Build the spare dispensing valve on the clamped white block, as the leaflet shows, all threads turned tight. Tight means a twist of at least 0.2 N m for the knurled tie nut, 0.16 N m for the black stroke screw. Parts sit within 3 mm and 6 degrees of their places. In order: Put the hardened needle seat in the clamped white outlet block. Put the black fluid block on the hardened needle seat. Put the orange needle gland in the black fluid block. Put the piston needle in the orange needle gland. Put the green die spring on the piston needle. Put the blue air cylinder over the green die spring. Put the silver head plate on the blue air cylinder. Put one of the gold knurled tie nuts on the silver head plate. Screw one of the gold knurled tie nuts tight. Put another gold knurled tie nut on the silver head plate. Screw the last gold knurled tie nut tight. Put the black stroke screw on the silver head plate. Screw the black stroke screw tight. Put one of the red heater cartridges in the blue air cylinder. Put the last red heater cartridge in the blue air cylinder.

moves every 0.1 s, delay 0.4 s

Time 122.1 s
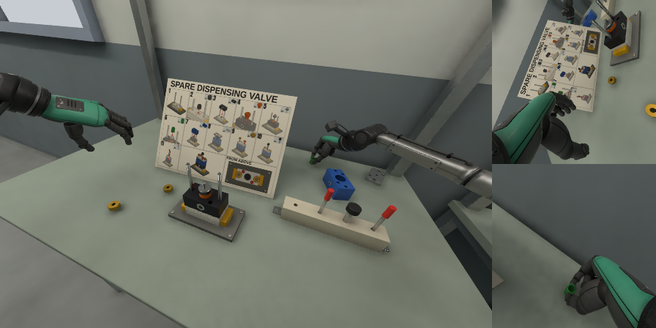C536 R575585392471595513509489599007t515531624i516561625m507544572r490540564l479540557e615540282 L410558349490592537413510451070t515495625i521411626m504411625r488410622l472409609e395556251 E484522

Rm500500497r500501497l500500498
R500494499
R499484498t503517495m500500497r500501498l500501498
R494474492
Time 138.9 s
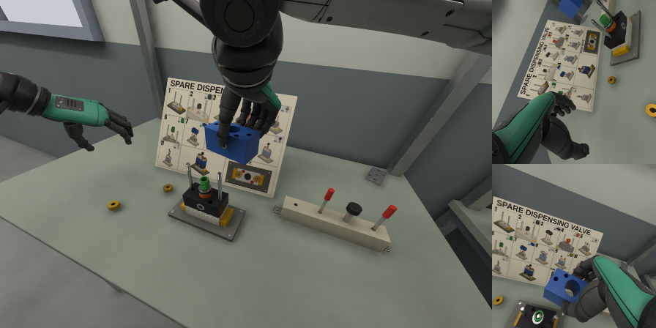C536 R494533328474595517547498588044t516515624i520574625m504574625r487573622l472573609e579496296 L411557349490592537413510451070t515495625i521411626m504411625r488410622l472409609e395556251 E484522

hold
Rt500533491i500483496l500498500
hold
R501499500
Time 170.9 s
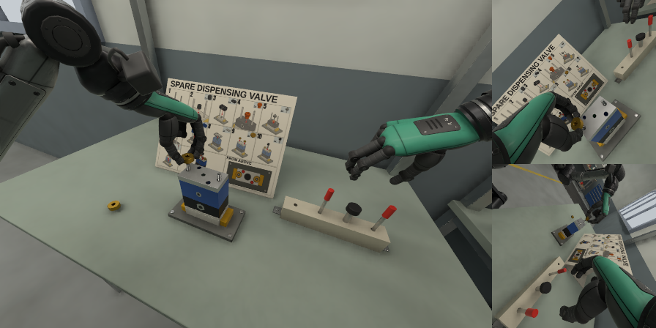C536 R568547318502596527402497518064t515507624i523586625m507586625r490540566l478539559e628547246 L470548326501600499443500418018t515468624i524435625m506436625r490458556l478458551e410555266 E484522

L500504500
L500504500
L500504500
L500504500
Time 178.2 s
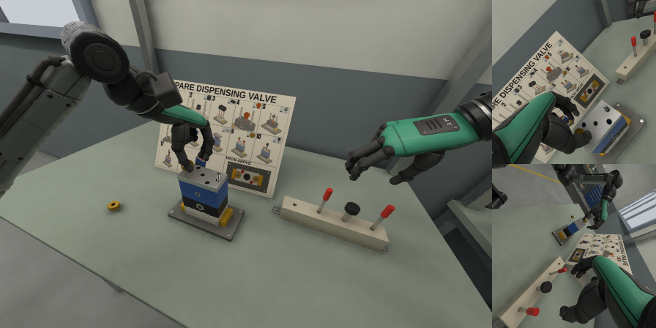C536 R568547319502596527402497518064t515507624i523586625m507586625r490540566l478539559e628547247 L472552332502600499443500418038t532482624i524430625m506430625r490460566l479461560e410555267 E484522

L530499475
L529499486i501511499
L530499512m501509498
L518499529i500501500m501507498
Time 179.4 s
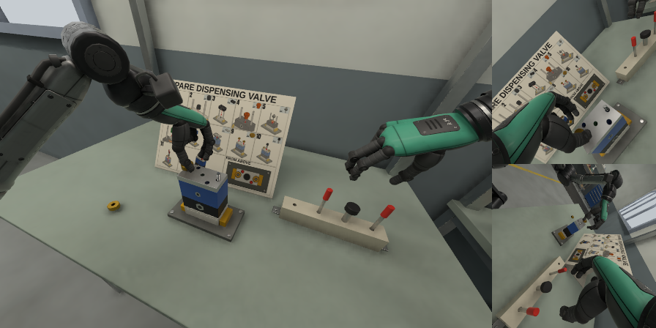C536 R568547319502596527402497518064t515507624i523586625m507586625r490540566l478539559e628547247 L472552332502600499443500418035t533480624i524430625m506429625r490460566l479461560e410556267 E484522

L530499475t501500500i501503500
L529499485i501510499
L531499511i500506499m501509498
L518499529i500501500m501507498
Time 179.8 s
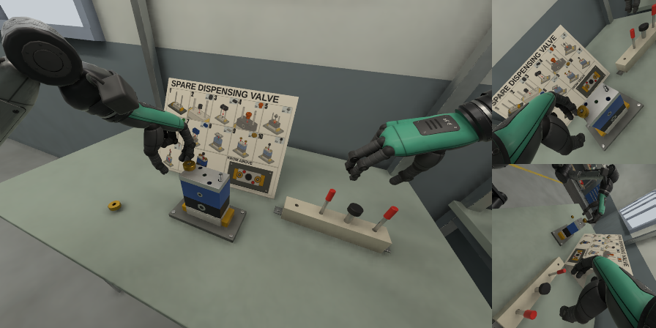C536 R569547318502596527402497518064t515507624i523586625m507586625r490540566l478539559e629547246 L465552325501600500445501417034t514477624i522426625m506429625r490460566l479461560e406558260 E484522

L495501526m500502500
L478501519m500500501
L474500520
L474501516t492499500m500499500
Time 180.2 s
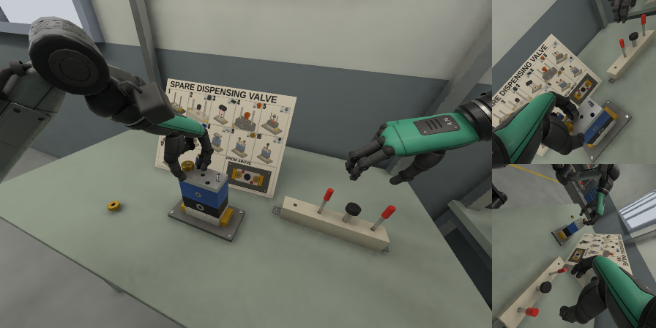C536 R568547318502596527402497518064t515507624i523586625m507586625r490540566l478539559e628547247 L476552323501600500444500417033t515477624i523430625m506428625r490460566l479461560e410557265 E484522

L474501503t485495500e485499490
L481502494t485486499
L492501492t492494499
Lt497499500
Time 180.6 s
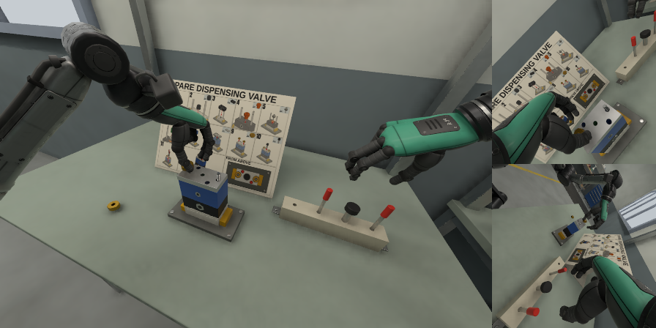C536 R568547319502596527402497518064t515507624i523586625m507586625r490540566l478539559e628547247 L472552332502600499443500418038t532482624i523430625m506430626r490460566l479461560e411556267 E484522

L501498498t500501500
hold
L496500496
L490500486
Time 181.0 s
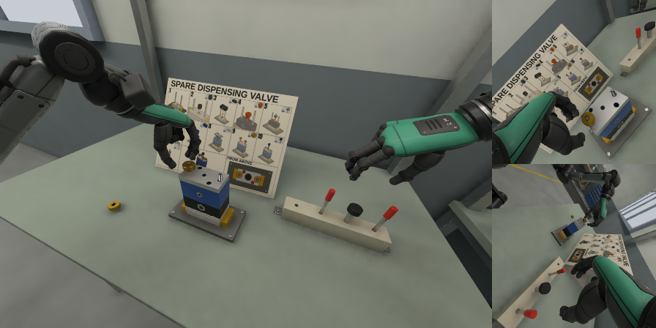C536 R568547318502596527402497518064t515507624i523586625m507586625r490540566l478539559e629547246 L465552330502600500444501417032t515476624i523430625m506429625r490460566l479461560e407556262 E484522

L495499481
L511498483
L525499483i501501500
L530499476i502505499
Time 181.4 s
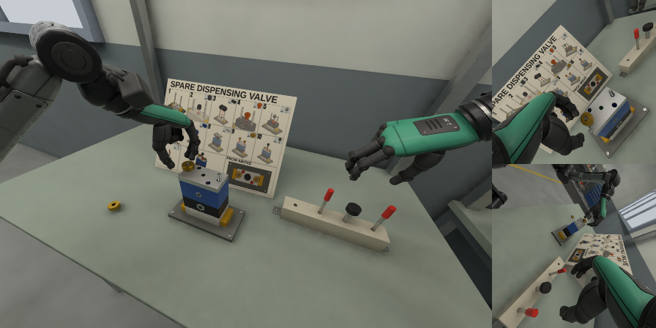C536 R568547318502596527402497518064t515507624i523586625m507586625r490540566l478539559e628547246 L465552330501600500443501418033t515477624i523430625m506429625r490460566l479461560e406556262 E484522

L528499486i501511499
L530500512i501506499m501509498
L519500529i501501500m500507498
L496501526i500499501m500502500
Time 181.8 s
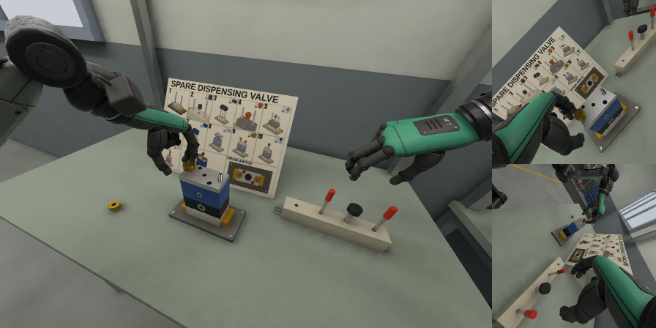C536 R568547318502596527402497518064t515507624i523586625m507586625r490540566l478539559e629547246 L468552323501600500444501417038t515477624i522420626m506428625r490460566l479461560e405557261 E484522

L478501520500500500500i500498500m500500501
L473499520
L470500511t492500501m500499500
L463501489
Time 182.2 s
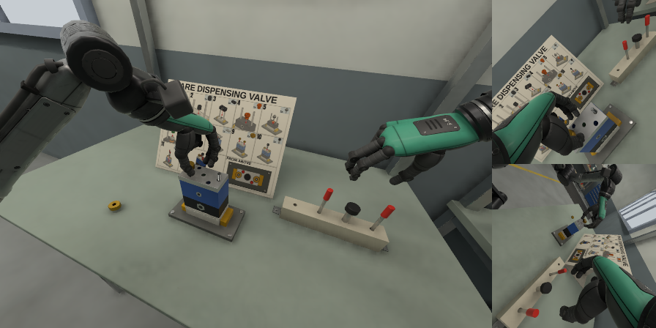C536 R568547318502596527402497518064t515507624i523586625m507586625r490540566l478539559e628547247 L478552327501600499444500417032t515477624i524431625m506430625r490460566l479461560e412555267 E484522

L473503476t481492500
L502501476t491495499
L523498480t497498500
L530498475i501505500
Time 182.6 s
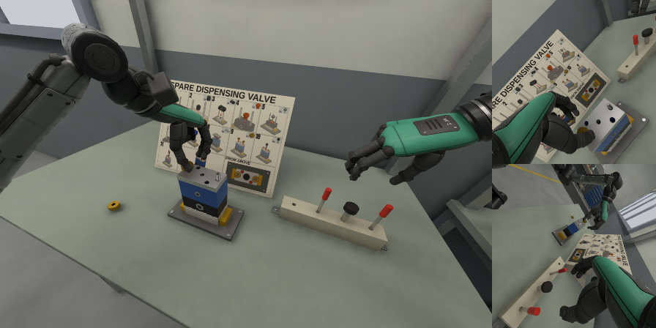C536 R568547319502596528402496518064t515507624i523586625m507586625r490540566l478539559e627547247 L470552332501600499444500417040t534485624i524429625m506430626r490460566l479461560e409555266 E484522

L529499486t501501500i501511499
L530500511m501509498
L518499529i500501500m500507498
L495500526i500499501m500501500
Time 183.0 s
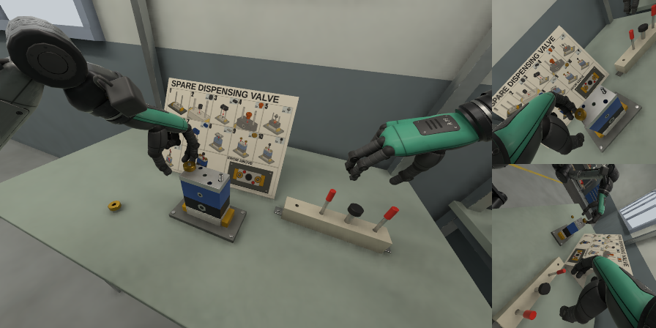C536 R568547318502596527402497518064t515507624i523586625m507586625r490540566l478539559e629546246 L468552324501600500444501417037t514477624i523420626m506429625r490460566l479461560e406557261 E484522

L479501520
L474500520t497499500i500499500
L474501516t492499500
L473501502
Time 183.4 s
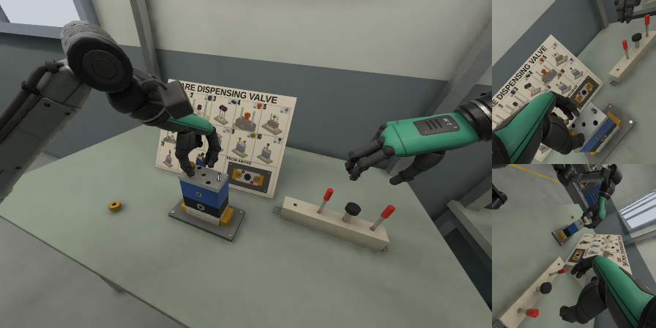C536 R568547318502596527402497518064t515507624i523586625m507586625r490540566l478539559e628547247 L478552327501600499444500417032t515477624i524431625m506430625r490460566l479461560e412556267 E484522

L482502491t479491500
L504502484t485491499
L517499484500497500500t495498500
L513498490500490501500t500501500
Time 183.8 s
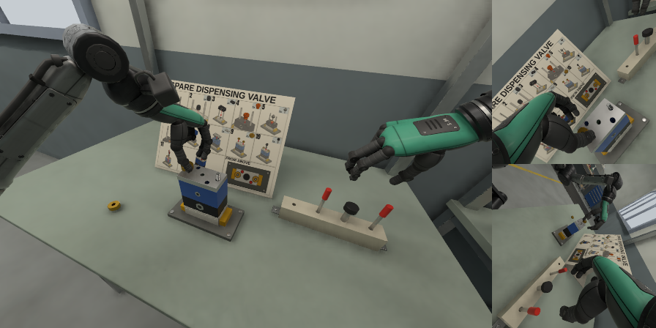C536 R568547319502596528402496518064t515507624i523586625m507586625r490540566l478539559e627547247 L470552333501600499444500417041t536485624i524429626m506429625r490460566l479461560e409555267 E484522

L504499497500484500500
L499500500500482500500
L499500500500485500500t501500500e499495502
hold
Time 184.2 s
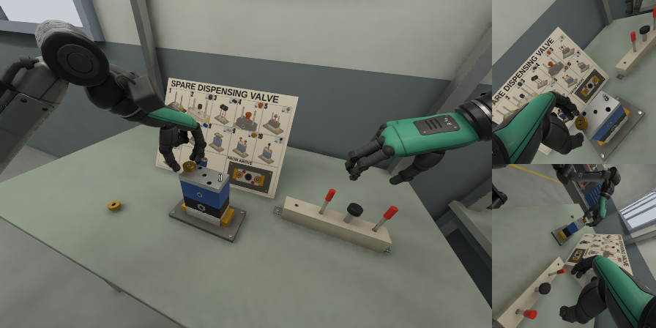C536 R568547318502596527402497518064t515507624i523586625m507586625r490540566l478539559e629547246 L470552327501600499445500416032t512476624i524429625m506429625r490460566l479461560e408556264 E484522

hold
hold
hold
Lt500495500i500505500m500505500
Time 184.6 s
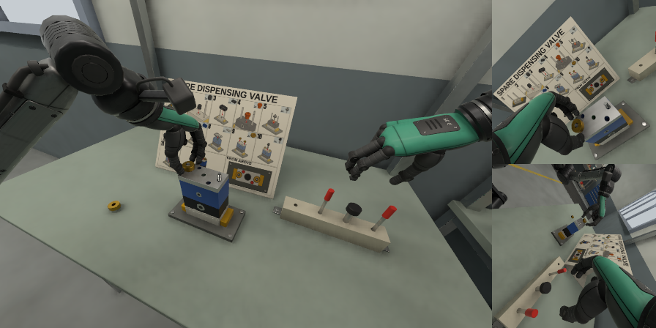C536 R568547318502596527402497518064t515507624i523586625m507586625r490540566l478539559e628547246 L471552327501600499465500406033t514478624i524429625m506429625r490460566l479461560e408555264 E484522

hold
Lt500495500i500505500m500505500
Lt500495500i500506500m500505500
Lt500501500i500505500m500505500
Lt500501500i500506500m500501500
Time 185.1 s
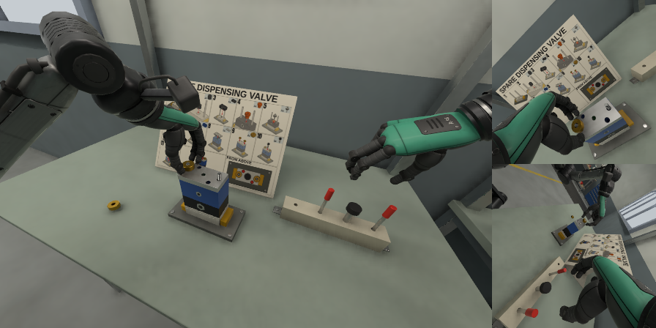C536 R568546318502596527402497518064t515507624i523586625m507586625r490540566l478539559e628547246 L471552326501600499467500406031t515476624i524430625m506431625r490460566l479461560e408554265 E484522

Lt500497499i499501499m500502499
Lt501484496i499505498m500506497r500499499l500500499
Lt502475492i498509496m500511495r500500497l500500497
Li498510497l501500497
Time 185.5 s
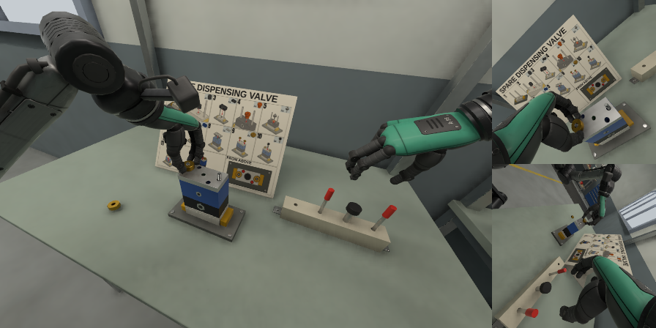C536 R568546318502596527402497518064t515507624i523586625m507586625r490540566l478539559e628547247 L471552326501600499467500406021t515473625i524437626m506436626r490460566l479461560e408554265 E484522

L500500500500503500500r500500497
L499500501500508500500r500500497l501499497
L499500501500511500500
L499500501500512500500t501476492i498511496m499511495r500500497l500500498
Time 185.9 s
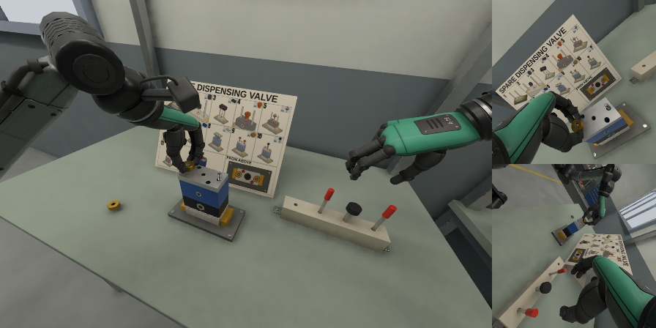C536 R568546318502596527402497518064t515507624i523586625m507586625r490540566l478539559e628547247 L471552326501600499467499406018t515471624i524439625m507437625r490460565l479461558e408554265 E484522

L499500501500513500500t501474491i498512496m499512495r500499497l500500498
L499500501500513500500t500471489i498514495m499513495l500500498
L500500500500513500500t499469487i498515494m499513494r500499498l500499498
L500500500500513500500r500499498
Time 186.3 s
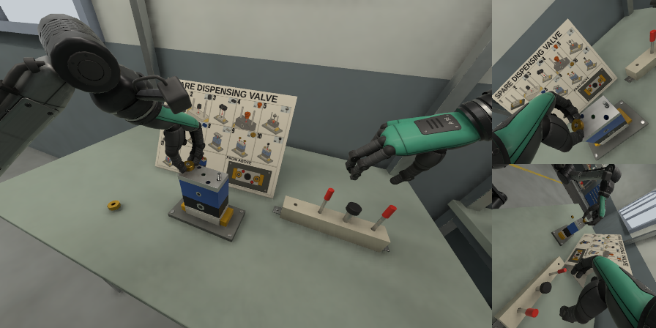C536 R568546318502596527402497518064t515507624i523586625m507586625r490540566l478539559e628547247 L471552327501600499458500409018t516471624i523439625m507438625r490460561l479460555e408555264 E484522

L500500500499513500500t498470488l500499499
L500500501499513500500
L500500501500513500500t497470488r499499499l500499499
L500500500500514500500
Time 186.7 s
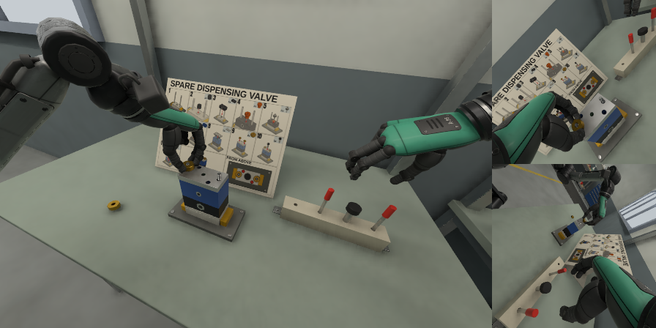C536 R568546318502596527402497518064t515507624i523586625m507586625r490540566l478539559e628547247 L471552327501600499442500418017t519471624i523439625m506439625r490459558l479460552e407555264 E484522

L500501500500514500500
L500501500500513500500
L500500500500510500500t495470488r500499500
hold
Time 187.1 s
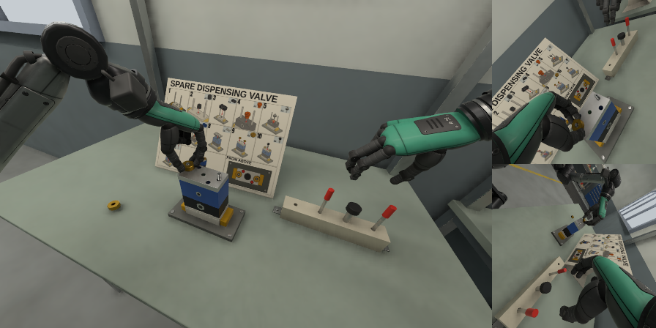C536 R568546318502596527402497518064t515507624i523586625m507586625r490540566l478539559e628547247 L471552327501600499429500430016t519471624i524439625m506439625r490458556l478459551e408556264 E484522

hold
L500500501500501500500t494470488i498514495m500512495
hold
hold
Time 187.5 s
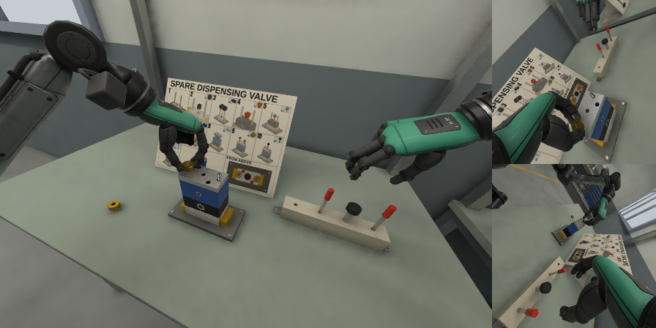C536 R568546318502596527402497518064t515507624i523586625m507586625r490540566l478539559e628547247 L471552326501600499418500443016t519470624i524439625m506439625r490458556l478458551e409555265 E484522

L500501500500506500500t493470488
L500501500500512501500
L500501501500515501500
L500501501500515500500
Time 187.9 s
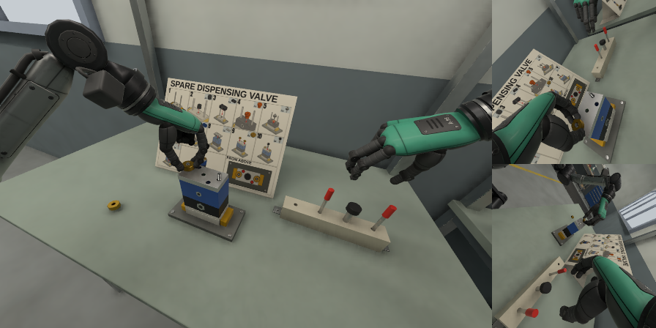C536 R568546318502596527402497518064t515507624i523586625m507586625r490540566l478539559e628547247 L471552327501600499417500445017t519470624i524439625m506439625r490457556l478458551e409555265 E484522

L499501501499515500500t492470487
L500501501499515500500
L500501501500515500500
L500501501500514500500
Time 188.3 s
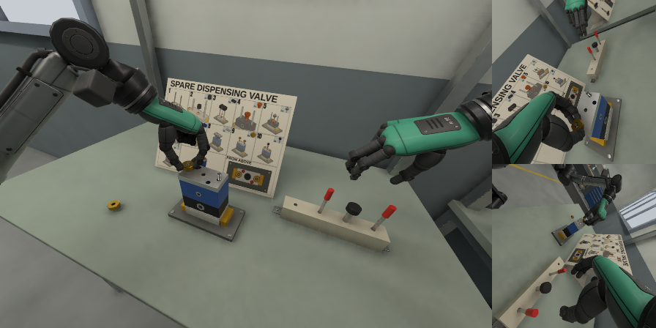C536 R568546318502596527402497518064t515507624i523586625m507586625r490540566l478539559e628547247 L471552327500600499410499456017t519471624i524439625m507439625r490457556l478458551e410555266 E484522

L500501501500510500500t490470487m499512495
hold
hold
L500500501500500500500
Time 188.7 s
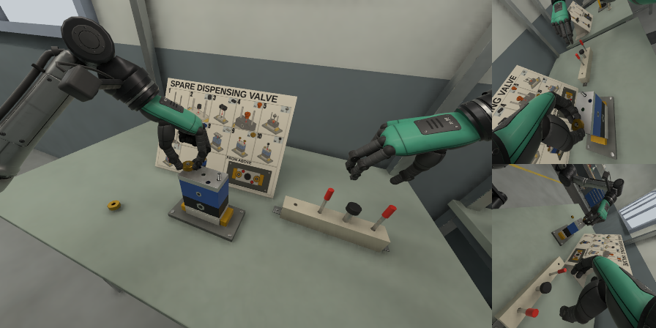C536 R568546318502596527402497518064t515507624i523586625m507586625r490540566l478539559e628547247 L471552327500600499403500474016t519470624i524439625m507439625r490457556l478458551e413554268 E484522

Lt489471487
hold
hold
Lt490474490i498512496m500510496
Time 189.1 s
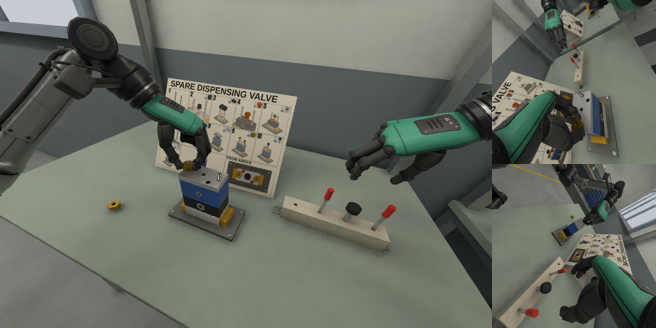C536 R568546318502596527402497518064t515507624i523586625m507586625r490540566l478539559e628547247 L471552327500600499402500482016t519470624i524439625m506439625r490457556l478458551e414553269 E484522

L500501501t495489497i499505499m500504499
L500501501500501501500t500501500i500499500m500499500
L500499501t500501500
L500490501500501500500t499502500i500499500m500498500
L498479500501500499500t498502500i500498500m500498500
L490473498505495499500t499503500i500495500m500495500
L481476497509491498500t498508500i500490500m500490500r500500503l500501501
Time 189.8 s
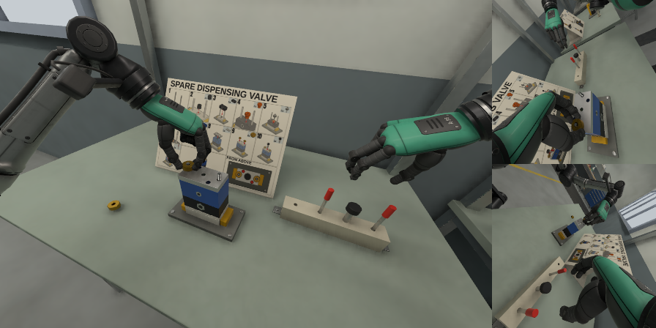C536 R568546318502596527402497518064t515507624i523586625m507586625r490540566l478539559e628547247 L471552326500600499402500482018t520471624i524437626m505438625r490457556l478458551e414553269 E484522

L474487497512488497500t497513500i500486500m501486500r500501504l501502505
L471499497512487497500i500489500m501488500r500502507
L469507497512485497500
L468509497511484497500t499502500r500499503l500500504
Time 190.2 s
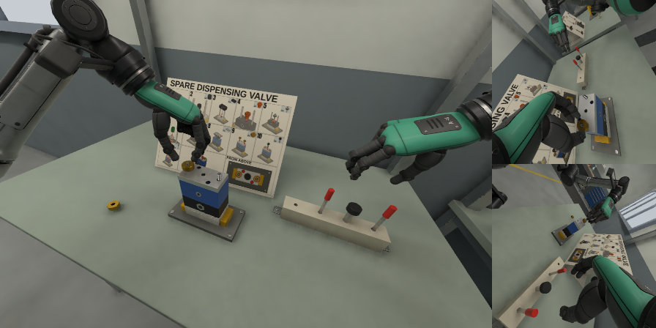C536 R568547318502596527402497518064t515507624i523586625m507586625r490540566l478539559e628546246 L469545326500600502402501480024t519474624i524434626m505435625r490457556l478458551e413550269 E484522

L465513497508483498500r500500502l500500504
L463517498503483498500l500501502
L463521499498482498500r500501502l501500501
L464523500493483497500
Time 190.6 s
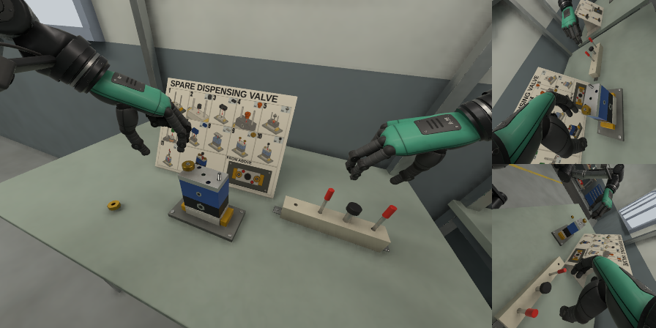C536 R568546318502596527402497518064t515507624i523586625m507586625r490540566l478539559e628547246 L458543326502598519408509462051t516486624i524421626m506420625r490459563l479460556e403555260 E484522

L465524501491483497500
L466525501489484497500
L466525501489484498500
L466525501490484498500
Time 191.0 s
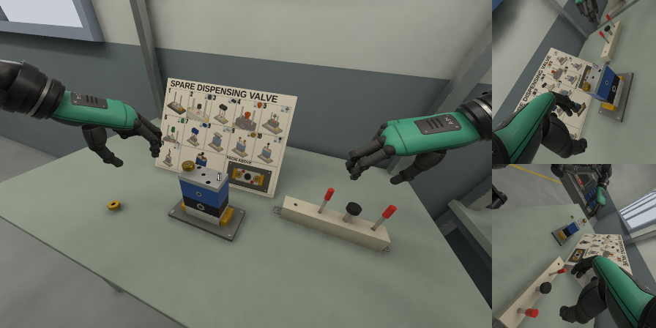C536 R568546318502596527402497518064t515507624i523586625m507586625r490540566l478539559e628547247 L443550325499597525420514441052t515487625i524420626m506420625r490459565l478461559e394561247 E484522

L471530501491486498500
L477534500493489498500
L486531500496493500500
L495522500498497500500
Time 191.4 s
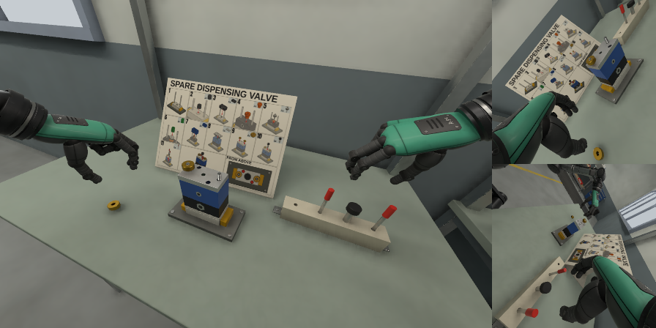C536 R568546318502596527402497518064t515507624i523586625m507586625r490540566l478539559e628547246 L428560324499599510437507423052t515487625i524420626m506420625r490459566l479461559e390563240 E484522

L500511500
L500504500
hold
hold
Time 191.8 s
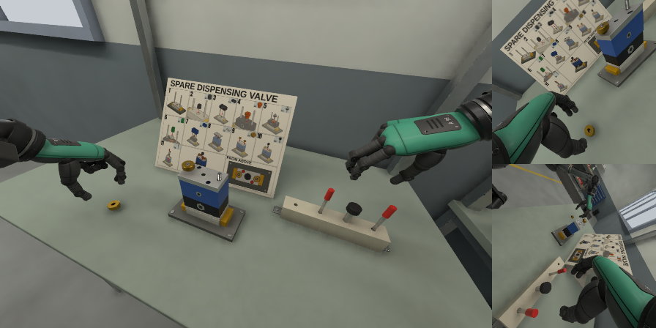C536 R568546318502596527402497518064t515507624i523586625m507586625r490540566l478539559e628547246 L419573324501600500450501413052t515487625i524420626m506420625r490459566l479461559e389566234 E484522

L500507499t500497500i500503500m500503500
L500514499t500495500i500505500m500505500
L500520499t500495500i500505500m500505500
L500520499t500496500i500506500m500505500
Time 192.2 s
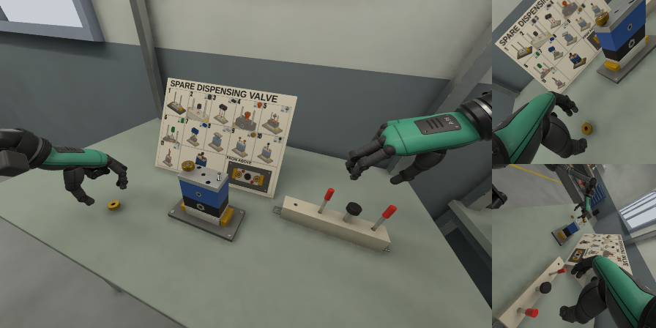C536 R568546318502596527402497518064t515507624i523586625m507586625r490540566l478539559e628547246 L418576324501600500451500413052t515487625i524420626m506420625r490459566l479461559e389567233 E484522

L500518499501500501500t500496500i500506500m500505500
L500514500t500496500i500506500m500505500
L500508500t500496500i500506500m500505500
Lt499495500i500506500m500505500
